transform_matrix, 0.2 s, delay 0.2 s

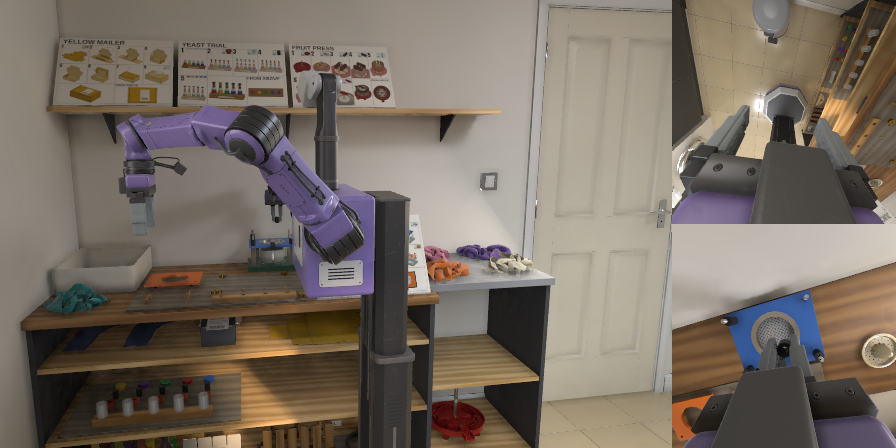R 128 -825 1066, -3 -33 -94, -99 10 0, 19. L 499 98 1207, 0 0 -100, 0 -100 0, 94. Base. Camera 273 1319 1417, -18 -97 -17, -98 18 0
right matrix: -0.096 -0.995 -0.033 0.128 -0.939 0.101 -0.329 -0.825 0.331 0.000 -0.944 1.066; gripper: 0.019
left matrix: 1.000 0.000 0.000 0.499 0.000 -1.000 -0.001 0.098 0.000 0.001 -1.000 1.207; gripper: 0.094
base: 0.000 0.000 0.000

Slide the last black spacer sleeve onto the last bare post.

right matrix: -0.095 -0.995 -0.035 0.075 -0.936 0.101 -0.336 -0.886 0.338 0.001 -0.941 1.062; gripper: 0.000
left matrix: 1.000 0.000 0.001 0.499 0.000 -1.000 0.000 0.097 0.001 0.000 -1.000 1.208
